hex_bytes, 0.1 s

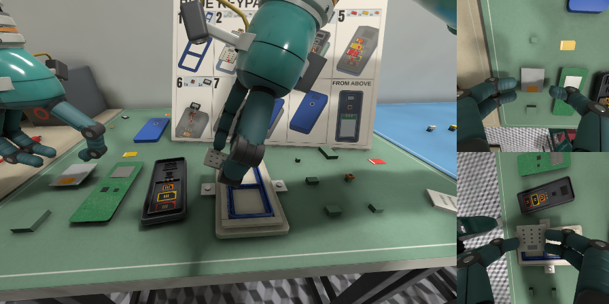R -4 120 154, -36 92 -13, -1 14 99, 35, tips 0 -28 130, 12 24 131, -12 24 131. L -248 153 200, 1 100 0, 100 -1 5, 46, tips 0 32 130, 12 -31 130, -12 -31 130. Base. Head -21 34. Camera 188, 0 56 83, 100 0 0

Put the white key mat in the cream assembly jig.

7D47F38177F27895F3D738008008008008008008008008007FA800802800800800A0D800800800800800800800800800800800800800800
